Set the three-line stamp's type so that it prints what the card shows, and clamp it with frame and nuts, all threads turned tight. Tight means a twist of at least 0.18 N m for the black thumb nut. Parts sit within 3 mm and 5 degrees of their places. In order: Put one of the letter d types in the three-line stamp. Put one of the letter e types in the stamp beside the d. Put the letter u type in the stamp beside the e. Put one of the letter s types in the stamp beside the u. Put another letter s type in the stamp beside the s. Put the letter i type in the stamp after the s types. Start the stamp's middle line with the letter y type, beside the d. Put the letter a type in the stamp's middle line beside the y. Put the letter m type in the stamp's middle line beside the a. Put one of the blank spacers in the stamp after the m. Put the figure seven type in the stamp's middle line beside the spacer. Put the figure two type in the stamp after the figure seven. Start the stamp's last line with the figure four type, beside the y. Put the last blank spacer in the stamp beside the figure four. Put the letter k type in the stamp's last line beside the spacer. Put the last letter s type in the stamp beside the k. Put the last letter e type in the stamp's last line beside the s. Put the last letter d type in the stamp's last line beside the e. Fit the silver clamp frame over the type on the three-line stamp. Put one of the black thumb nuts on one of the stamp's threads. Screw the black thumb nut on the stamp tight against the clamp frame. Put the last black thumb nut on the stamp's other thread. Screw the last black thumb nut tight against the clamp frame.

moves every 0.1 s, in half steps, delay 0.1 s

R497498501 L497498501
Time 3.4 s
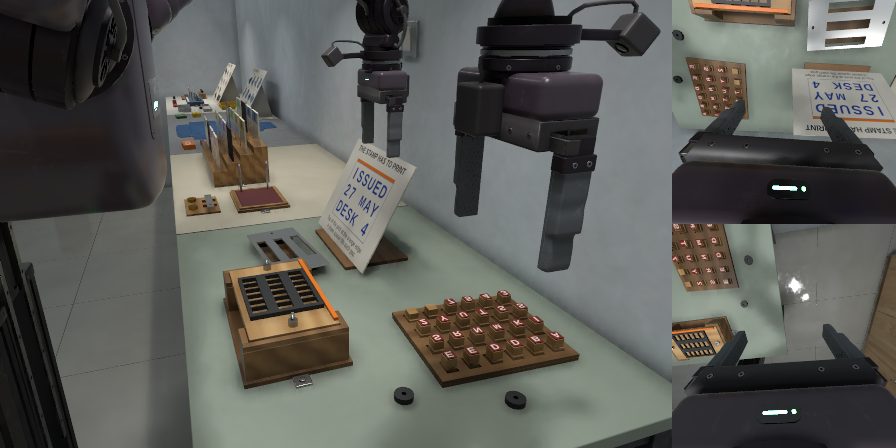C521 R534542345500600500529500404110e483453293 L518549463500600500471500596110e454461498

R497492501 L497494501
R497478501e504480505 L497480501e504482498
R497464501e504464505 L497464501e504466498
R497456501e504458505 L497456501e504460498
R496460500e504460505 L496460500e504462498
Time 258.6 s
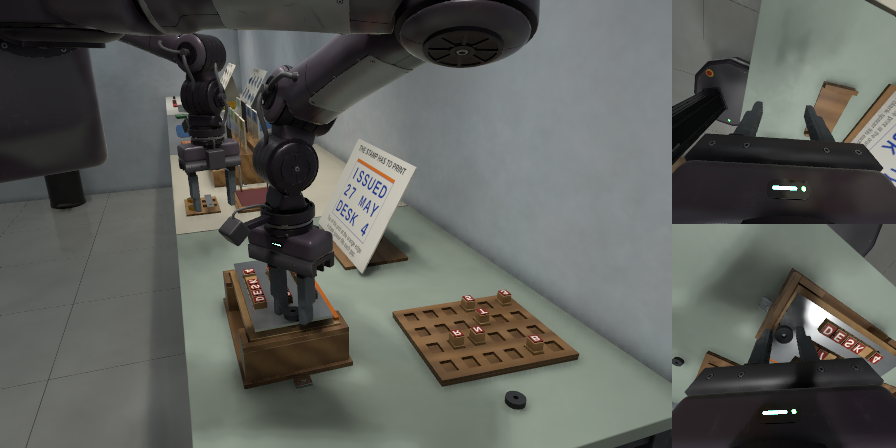C521 R484594399500600500413500549034e522494344 L437583488500600500584500554060e371488509

R498500499500390500500e500486513
R499500497500390500500
R499498497500390500500
R499498497500390500500
R500498500500388500500e501486511
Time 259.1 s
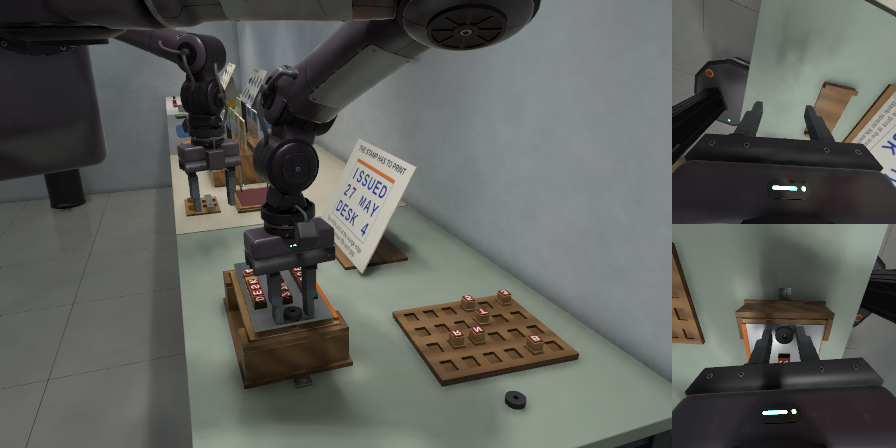C521 R484594399500600500414500448034e522491346 L437583488500600500584500554060e371488509

R498500499500390500500
R498500499500398500500
R498498499500436500500
R499498497500478500500
R499500497
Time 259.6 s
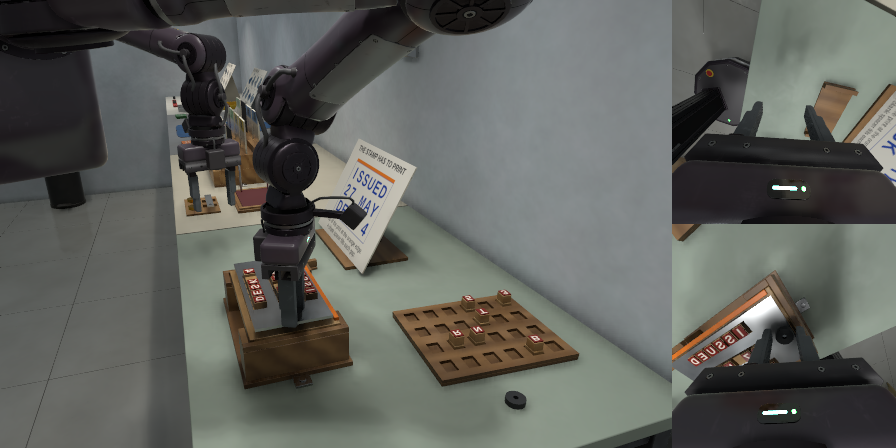C521 R484593400500600500488500401034e522489347 L437583488500600500584500554060e371488509

hold
R498500499500500500494
hold
hold
hold
R498498499500500500494
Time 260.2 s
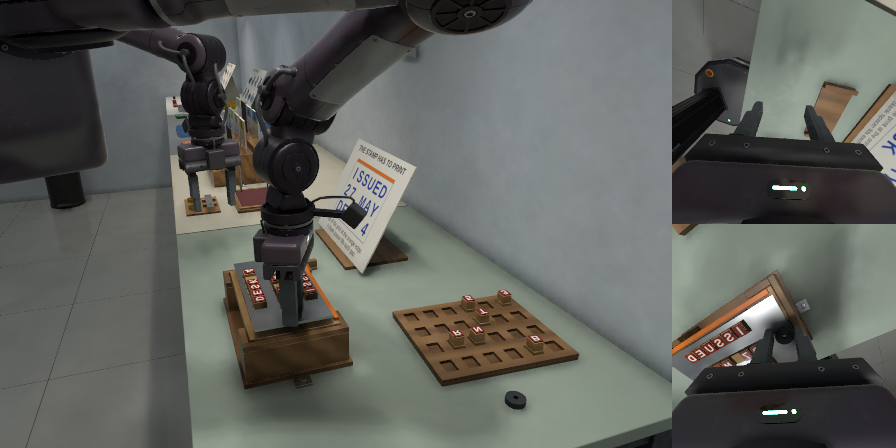C521 R484594399500600500490500401028e522489347 L437583488500600500584500554060e371488508

hold
R500498500500500500494
hold
R500498500500508500500
R498500499500546500500e501502503
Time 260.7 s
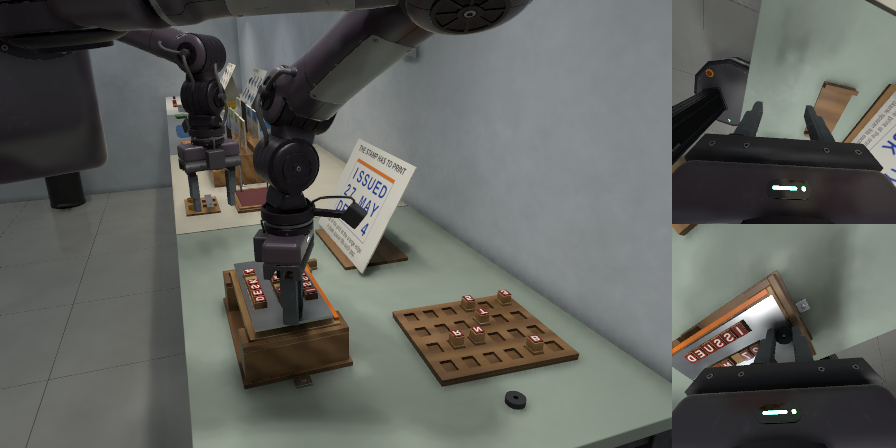C521 R484594399500600500489500401023e522489347 L437583488500600500584500554060e371488508

R498500499500584500500
R498500499500600500500
R498500499500604500500
R498500499500604500500e498508499
R498500499500606500500
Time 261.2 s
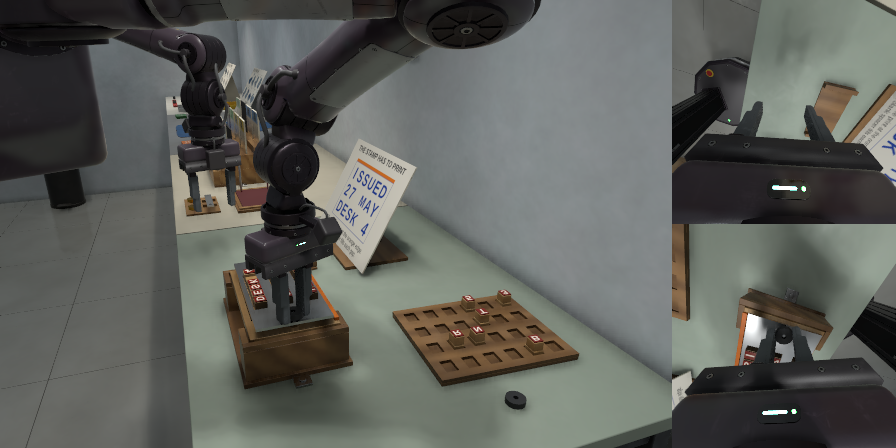C521 R484594399500600500420500441023e522491346 L437583488500600500584500554060e371488509

R498500499500606500500
R500500500500606500500
R500500500500604500500
R500500500500604500500e501506498
R500500500500606500500
